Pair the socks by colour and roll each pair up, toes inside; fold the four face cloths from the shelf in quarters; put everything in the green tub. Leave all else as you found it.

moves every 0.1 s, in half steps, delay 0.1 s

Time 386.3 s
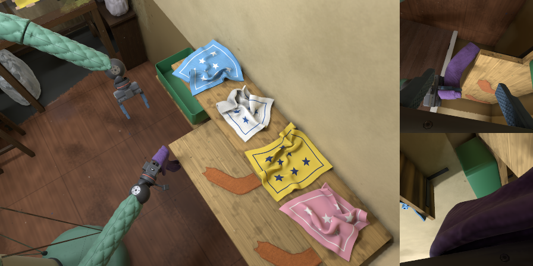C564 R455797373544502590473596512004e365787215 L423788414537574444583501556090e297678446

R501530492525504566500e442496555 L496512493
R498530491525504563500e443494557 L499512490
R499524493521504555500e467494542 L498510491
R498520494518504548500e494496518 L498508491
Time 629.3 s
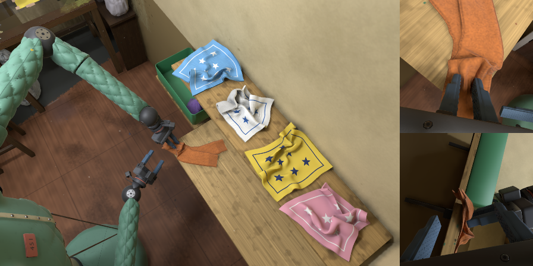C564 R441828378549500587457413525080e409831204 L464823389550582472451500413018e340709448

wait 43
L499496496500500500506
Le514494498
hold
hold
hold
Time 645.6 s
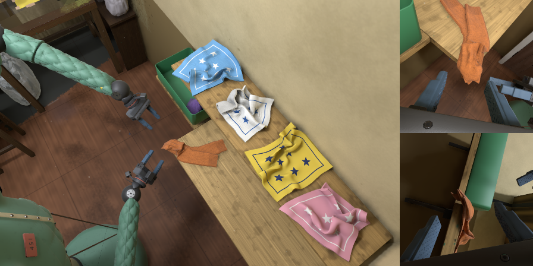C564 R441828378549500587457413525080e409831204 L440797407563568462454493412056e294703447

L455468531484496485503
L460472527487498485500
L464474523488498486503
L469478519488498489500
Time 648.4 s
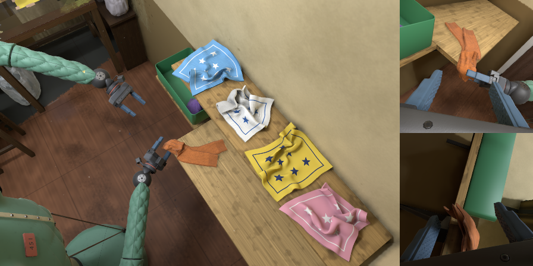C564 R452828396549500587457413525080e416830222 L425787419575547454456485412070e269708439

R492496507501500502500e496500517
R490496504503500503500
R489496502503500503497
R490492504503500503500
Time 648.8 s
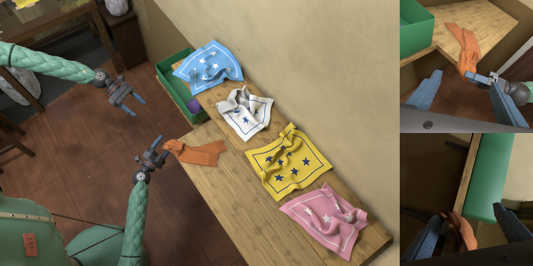C564 R450828398549500587458412524074e415830223 L425787419575547454456485412070e268708439

R490492504502500506500
R491492502502500506500
R494492500504500507492
R497492497507500508500
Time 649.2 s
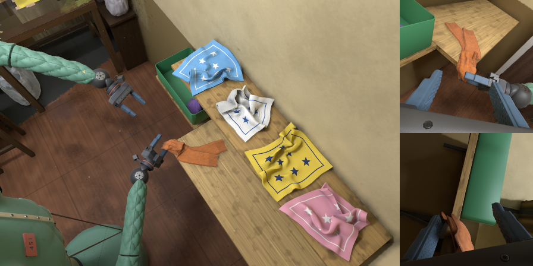C564 R449827399549500587461411522066e413830224 L425787419575547454456485412070e269708439

R499490496506500510493
R502488496506500510500
R506486495508500512494
R506488492507500515500
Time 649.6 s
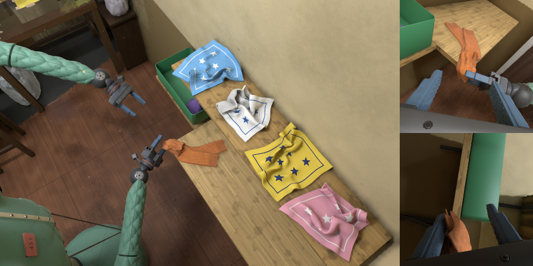C564 R449825398549500587469407518053e410831225 L425787419575547454456485412070e269708439

R506488492509500516493e498500504
R505490493509500513500
R505492493506500510492
R503496495504500507500
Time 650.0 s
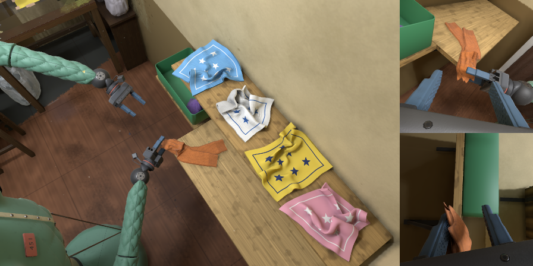C564 R450823397549500587478403513038e410831224 L425787419575547454456485412070e269708439

R503500495504500505491
R502502496504500505500
R502504496502500506492
R502506496
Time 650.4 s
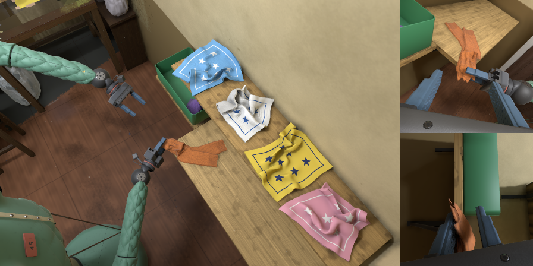C564 R451824397549500587482402510021e408831224 L425787419575547454456485412070e269708439

R500508494503500503491
R500506494
R502504496503500503495
R503502497
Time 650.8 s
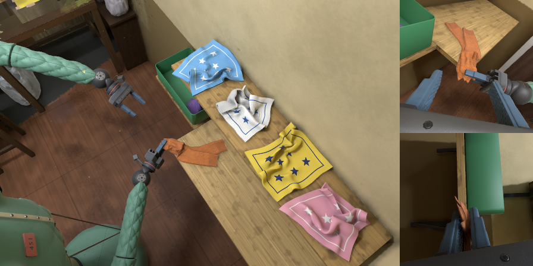C564 R451826396549500587484402509005e406832223 L425787419575547454456485412070e269708439

hold
hold
hold
R497498497500500500497
hold
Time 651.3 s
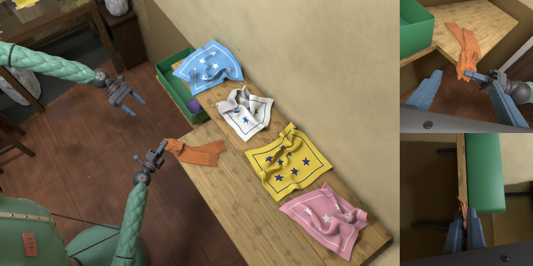C564 R452827396549500587485402509004e405832223 L425787419575547454456485412070e269708439

R500496497
hold
hold
hold
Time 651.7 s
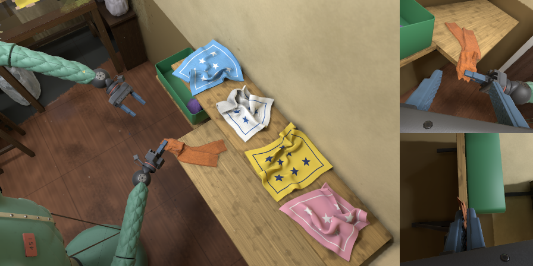C564 R452827396549500587485402509004e405832223 L425787419575547454456485412070e269708439

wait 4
R500496497
hold
hold
R499496496
hold
hold
R500492497e504492510 L499490496e508492503
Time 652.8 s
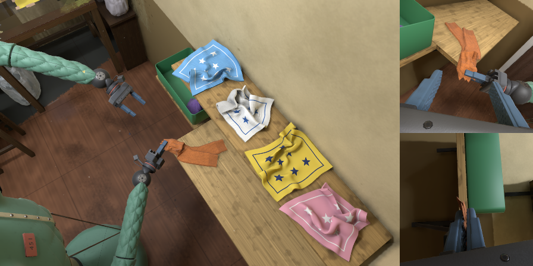C564 R452826396549500587485402509004e405832223 L425787419575547454456485412070e269708439

R500482497e504482510 L499480496e508482503
R500468497e504468510 L500468497e507472502
R499458498e504460510 L497460497e507466502
R499446498e506454510 L499446498e504458502
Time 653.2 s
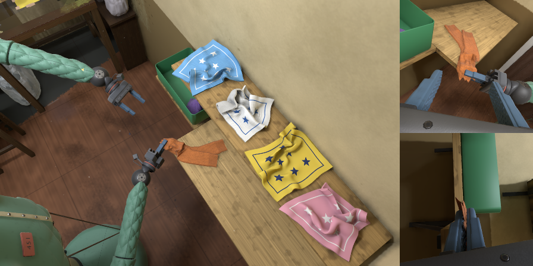C564 R452822396549500587485402509004e405829223 L425783419575547454456485412070e269704439

R500442497e508454509 L500442497e504456502
R500446497e506456510 L499444496e504458502
R500456497e501458510 L499454496e507462502
R500456497e501456510 L500456497e507462502
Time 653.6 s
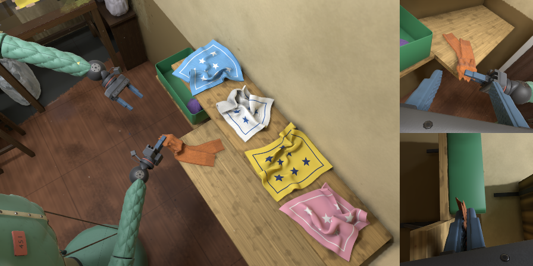C564 R452810396549500587485402509004e406817223 L424771419575547454456485412070e268692439

R500456497e501456510 L500456497e508462503
R500454497e504456510 L500454497e507460502
R500452497e504456510 L500450497e507458502
R500456497e501456510 L499456496e507462502
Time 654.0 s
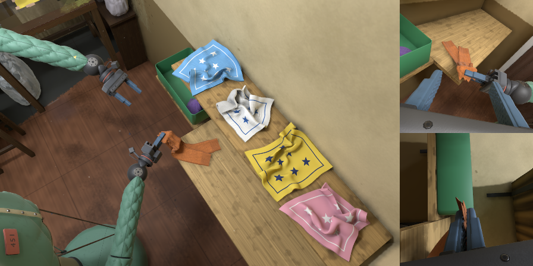C564 R452801396549500587485402509004e406808223 L425762419575547454456485412070e268683439

R499454498e502456511 L499454496e507462502
R499454498e502456511 L499454496e507460502
R500454497e502456511 L500452497e507460502
R500456497e501456510 L500456497e507460502
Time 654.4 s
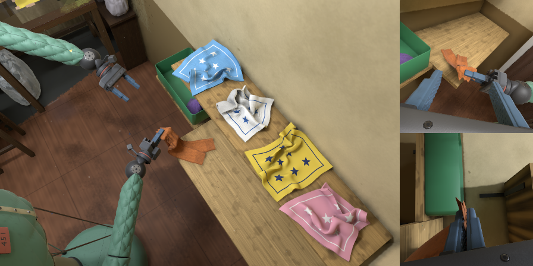C564 R452793396549500587485402509004e406801223 L424754419575547454456485412070e268677439

R500454497e501456510 L500454497e507460502
R499456496e501458510 L499456496e507462502
R499456496e501458510 L499456496e507462502
R499464498e498458513 L499464496e508464503
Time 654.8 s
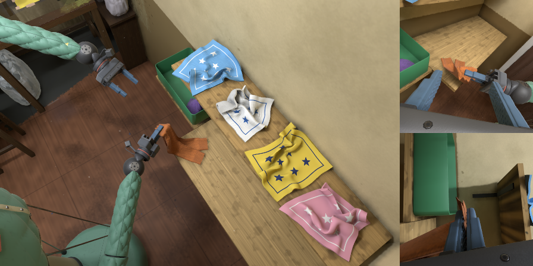C564 R452783396549500587485402509004e406790222 L424744419575547454456485412070e268665439

R499474498e495464512 L500474497e511472504
Re496480511 L500486497e508486503
R500494497
hold
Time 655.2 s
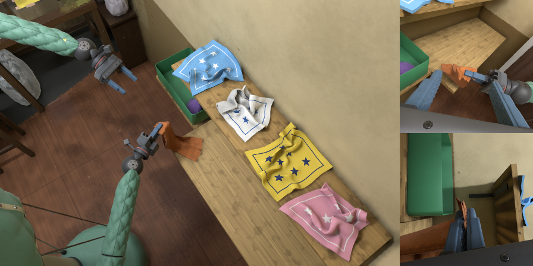C564 R452781396549500587485402509004e405785223 L425741419575547454456485412070e269661439

hold
hold
hold
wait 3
R496494495502494499500
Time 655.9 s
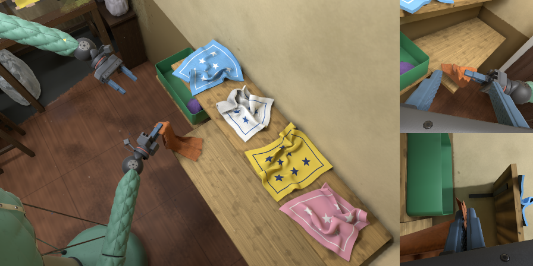C564 R452780396549500587485402509004e405785223 L425741419575547454456485412070e269661439

R493490495505488496500e504500499
R492488494503484495500e499502498
R486488493505484496500e499500498
R481486493505484496500e512498495
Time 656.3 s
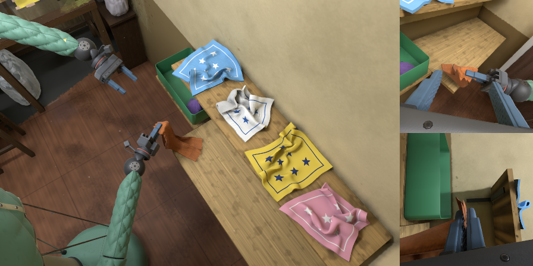C564 R450779395541497591482402505004e406786220 L425741419575547454456485412070e269661439

R478486493505482496500
R476486494505482496500
R475486492505482496500e509498495
R474486491505482496500
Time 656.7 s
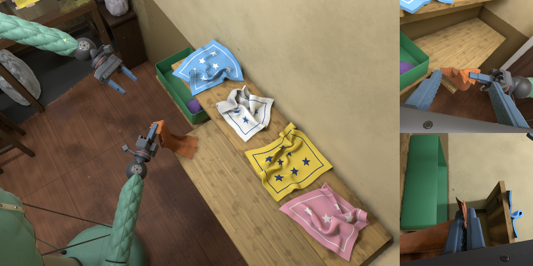C564 R446777395531494595479402501004e409785217 L425741419575547454456485412070e269661439

R474484491505484496500 L497496497
R475486490502488490500
R478488490500494484500
R479492491499498474500
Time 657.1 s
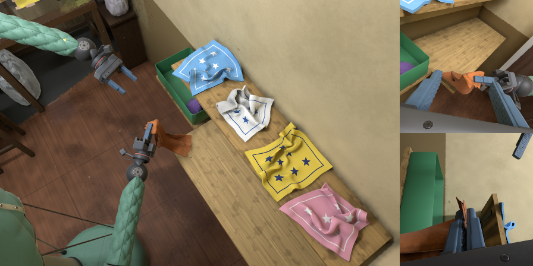C564 R441775393520491598476403496004e411785214 L424741419575547454456485412070e269661439

R479492494498500467500
R481496493495502457500
R481496493492502451500
R480498496492502448500
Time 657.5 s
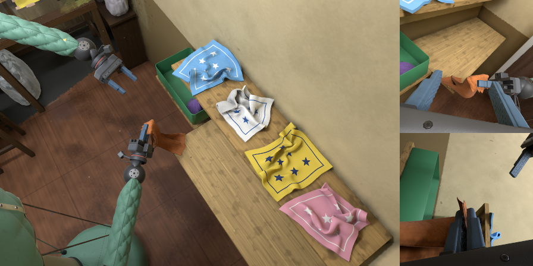C564 R436774392517489598450413499004e408785213 L424741419575547454456485412070e269661439

R480500496493502446500
R478502496493502446500
R478502496494502447500
R476504497494500447500e462506514
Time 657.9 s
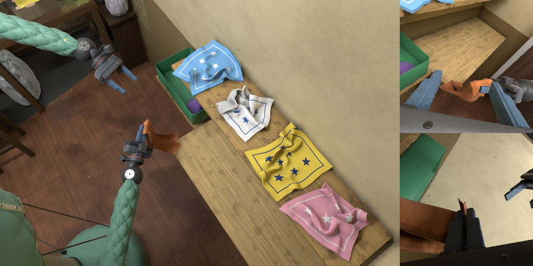C564 R433775392515489598424435504004e405786212 L425741419575547454456485412070e269661439

R477504498493500446500e469504513
R485504497494502447500e468502515
R485506497494502447500e462502517
R489506496494502447500e471502515
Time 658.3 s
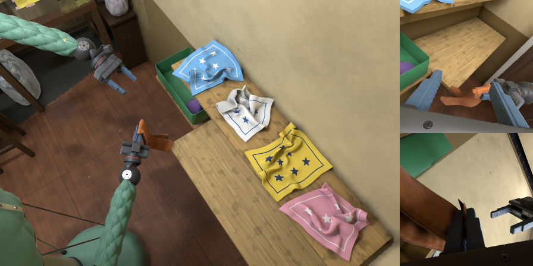C564 R428776392511489599405469507004e395787214 L424741419575547454456485412070e269661439

R492506497494504447500
R497508497494504444500
R499510498494504444500
R499514498494504447500
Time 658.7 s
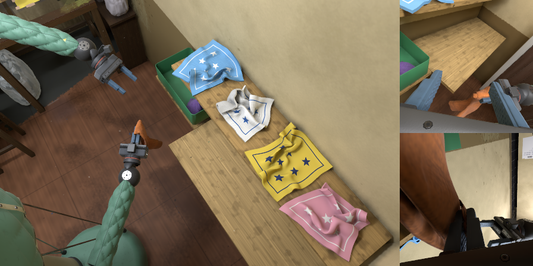C564 R427778392509490599401509510004e389787215 L424741419575547454456485412070e269661439

R499516498494506447500
R500518497493506446500
R497520497491504444500
R499522496491504444500
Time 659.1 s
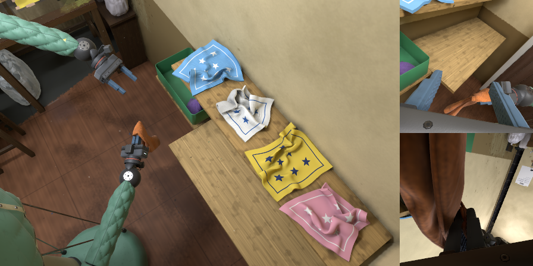C564 R427783392509492599415551512004e385787216 L424741419575547454456485412070e269661439

R500522497494504444500
R500520497493504446500
R499520498494502447500
R499516498494502453500
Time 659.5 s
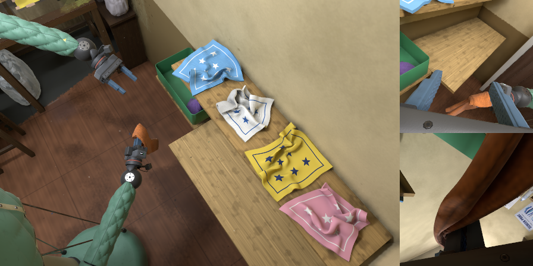C564 R427787392508493599438578510004e382787217 L424741419575547454456485412070e269661439

R499512498496502461500
R500508497496502471500
R500504497497500479500
R500500497498500489500
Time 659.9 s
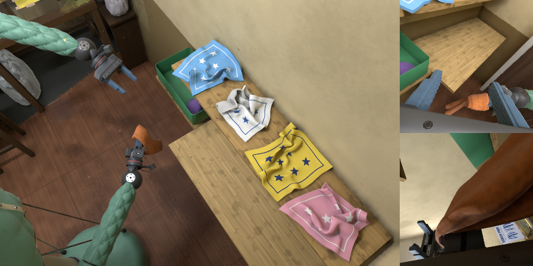C564 R426791392508495600463592508004e380787218 L424741419575547454456485412070e269661439

hold
hold
hold
hold
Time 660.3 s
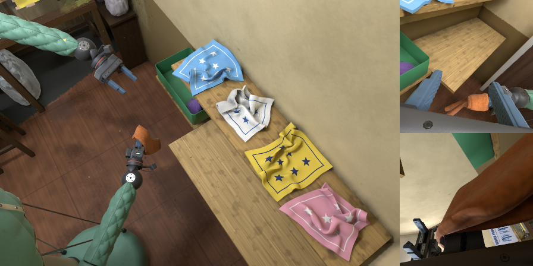C564 R426791392508495600467594507004e381787218 L424741419575547454456485412070e269661439

hold
hold
hold
hold
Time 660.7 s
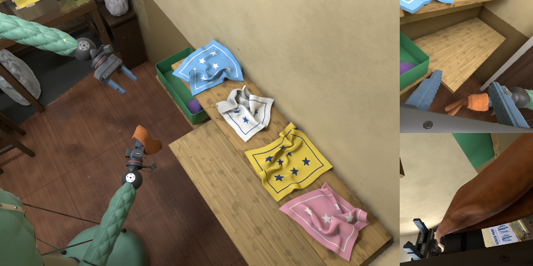C564 R426791392508495600467594507004e381787218 L424741419575547454456485412070e269661439

hold
hold
hold
hold
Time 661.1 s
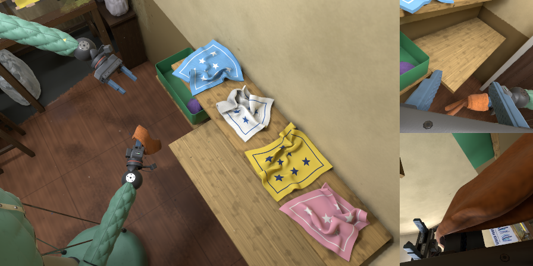C564 R426791392508495600467594507004e381787218 L424741419575547454456485412070e269661439

hold
hold
hold
hold
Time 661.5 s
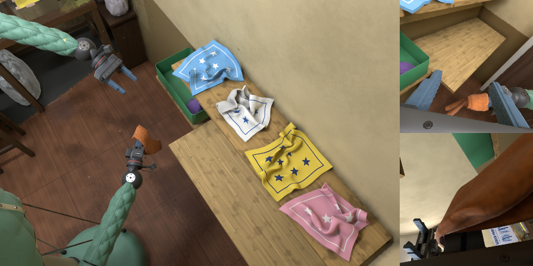C564 R426791392508495600467594507004e381787218 L424741419575547454456485412070e269661439

hold
hold
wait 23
R500498497499500493500
R500498497497500484500
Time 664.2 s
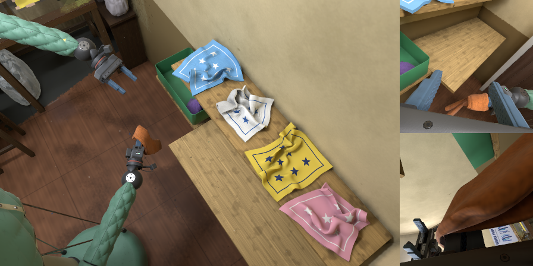C564 R426791392508495600468594507004e381787218 L424741419575547454456485412070e269661439

R500496497495502476500
R500496497494502466500
R500496497492502454500
R505496496490504445500
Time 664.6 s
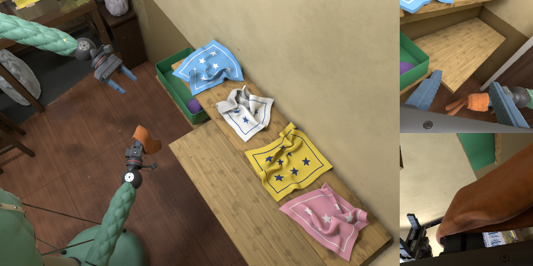C564 R427791392508497600484599504004e384787216 L424741419575547454456485412070e269661439

R506494495489504438500
R505492496487504432500
R507494496487504430500
R507494496485504428500
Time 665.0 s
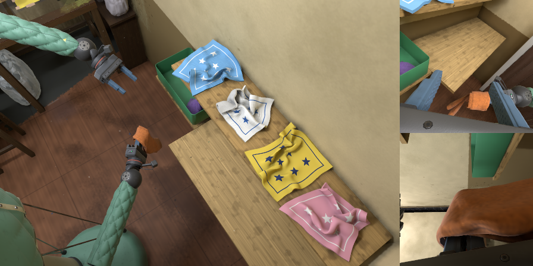C564 R428790392510502599527596495004e386787215 L425741419575547454456485412070e269661439

R509494495485504428500
R509492495485504431500
R510494494487504432500
R510496494488504437500
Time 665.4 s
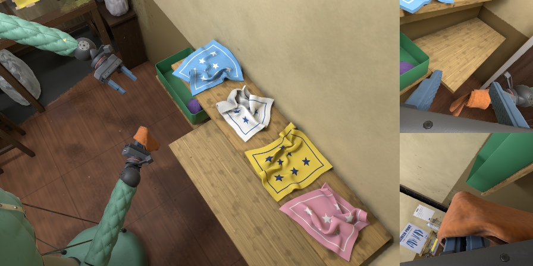C564 R430790391515506599571568485004e383787216 L424741419575547454456485412070e269661439

R509498495485502436500
R507496496485502439500
R507496496484502435500
R507496496484502432500
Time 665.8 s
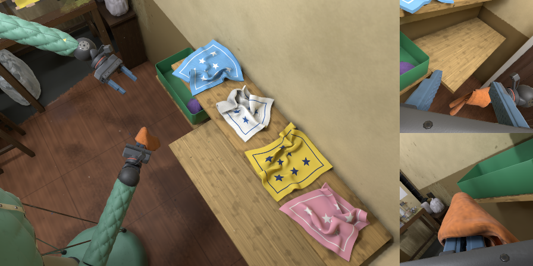C564 R432789391521508597595522478004e382787217 L424741419575547454456485412070e269661439

R509494495482502431500
R509492495482502431500
R507492496482502431500
R507492496482502431500
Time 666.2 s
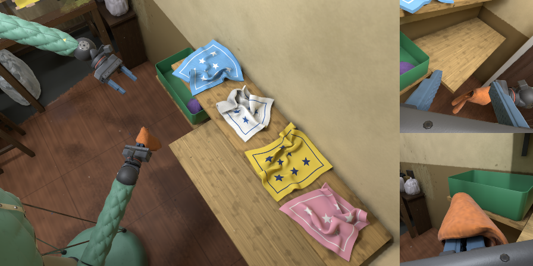C564 R433789390526509596594477477004e381787217 L424741419575547454456485412070e269661439

R506490495482502436500
R505490496484502442500
R503492497487502451500
R503494497489502459500
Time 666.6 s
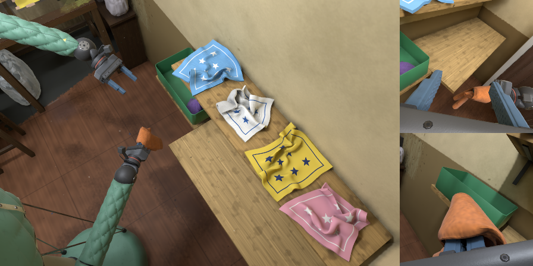C564 R435788390532508595569430483004e378787218 L424741419575547454456485412070e269661439

R502494496491500471500
R502494496494500481500
hold
R500496497500500497500
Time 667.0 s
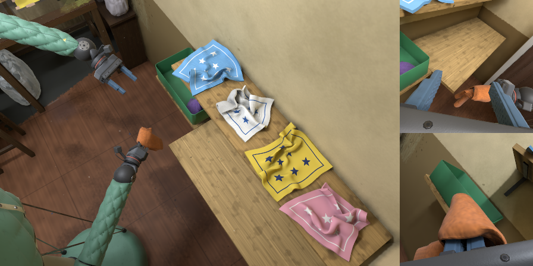C564 R435787390533507594554417487004e378787218 L424741419575547454456485412070e269661439

hold
hold
hold
hold
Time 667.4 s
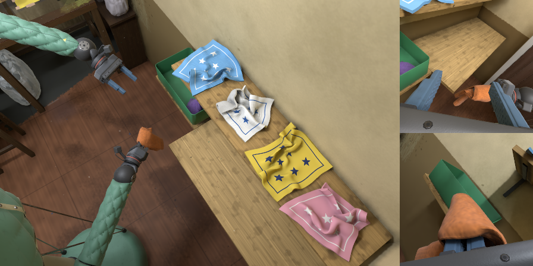C564 R435787390533507594554417487004e378787218 L424741419575547454456485412070e269661439

hold
hold
hold
hold
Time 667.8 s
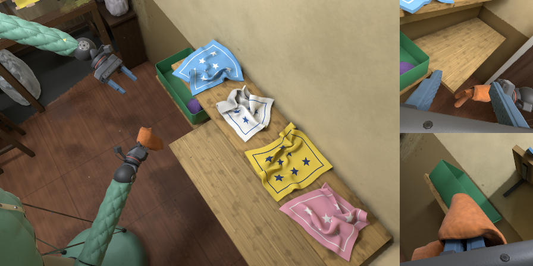C564 R435787390533507594554417487004e378787218 L424741419575547454456485412070e269661439

hold
hold
hold
hold
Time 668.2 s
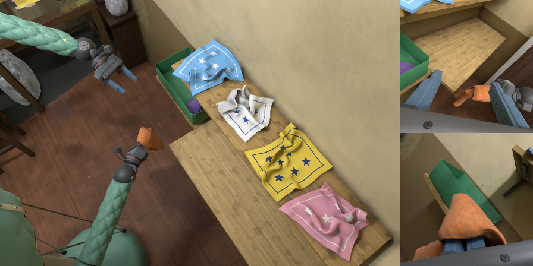C564 R435787390533507594554417487004e378787218 L424741419575547454456485412070e269661439

hold
R499502498498500494500
R497506500495502488500
R497512500491500481500
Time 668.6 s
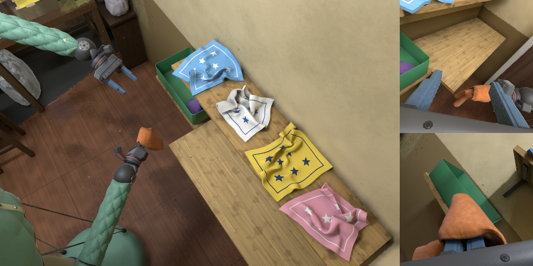C564 R435788390534507594552415488004e378787218 L424741419575547454456485412070e269661439

R494518500486500472500
R496526501484500463500
R494530502480498459500
R493532501478498453500e496498517
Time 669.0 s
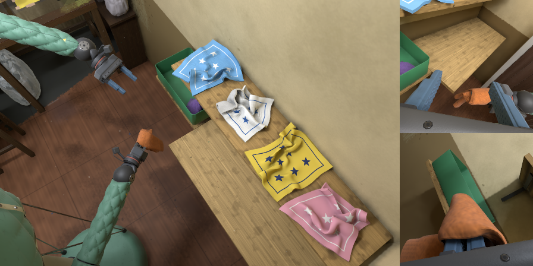C564 R434793391535509593533406497004e376787219 L424741419575547454456485412070e269661439

R491536502476496447500e492498518
R490538504474496446500
R491538502474496446500
R492536499476494447500
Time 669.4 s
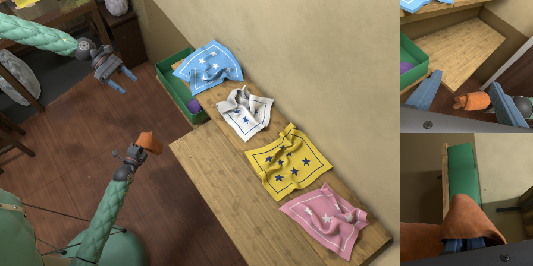C564 R433801392537512592495401515004e375786221 L424741419575547454456485412070e269661439

R492534499474492446500
R492530499477494449500
R493528498479494455500
R493526498481494456500
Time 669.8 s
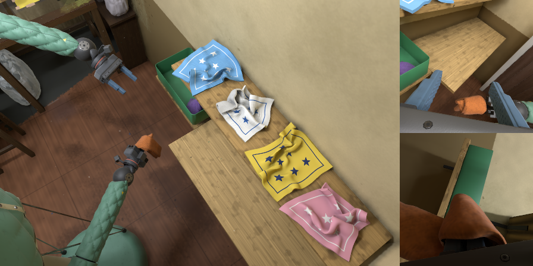C564 R431809392538514592458414530004e374786222 L425741419575547454456485412070e269661439

R497520500481494456500
R497522500479492455500
R497522500479492452500
R497522500478490450500
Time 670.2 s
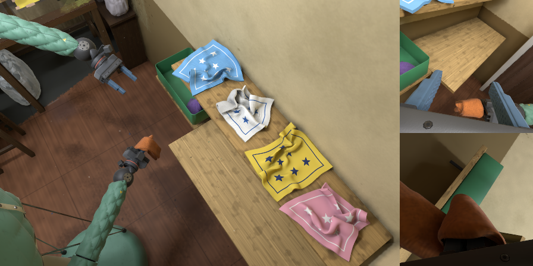C564 R430815393538515591428442539004e374786223 L424741419575547454456485412070e269661439

R496520501478490450500
R500520500478490450500
R496520501479490452500e487496522
R497516503481490453500e484496524
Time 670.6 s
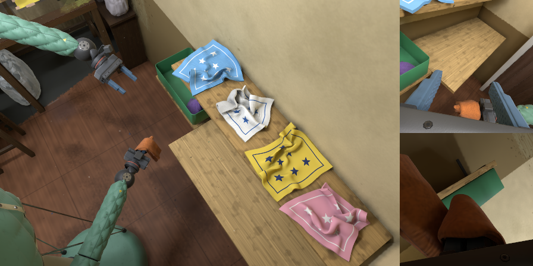C564 R430820394537516592411478540004e375786224 L425741419575547454456485412070e269661440

R494514502482490455500e496498520
R497516500483492459500e526502509
R497514500486492465500e558504500
R500512500488492468500e562504499
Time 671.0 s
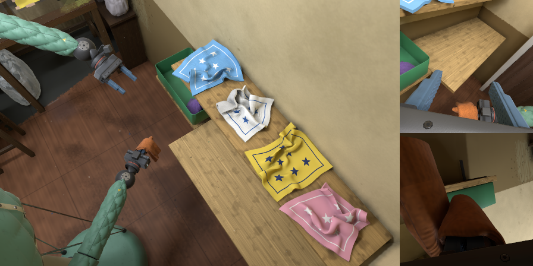C564 R429823394536517592407511535004e378786224 L424741419575547454456485412070e269661439

R502510499491494474500e542502506 L502496496
R499506498493496482500e521500509
R497500500496496490500
R497498500498498494500
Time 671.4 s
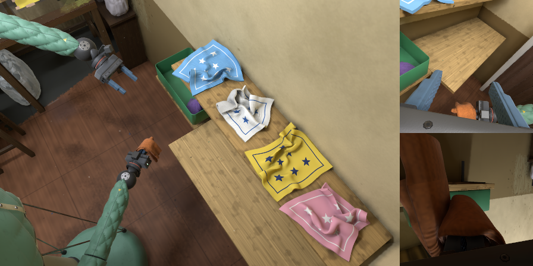C564 R429825395535517592408525531004e384787223 L425741419575547454456485412070e269661440

hold
hold
hold
hold
